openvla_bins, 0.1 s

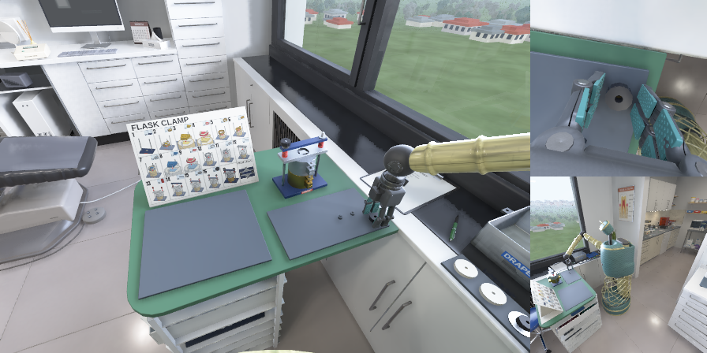R 371 132 806, 0 76 65, 21 64 -74, 49. Base. Head -5 40. Camera 653, 0 -76 -64

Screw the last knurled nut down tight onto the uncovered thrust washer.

128 128 128 128 128 128 63 128 128 128 128 128
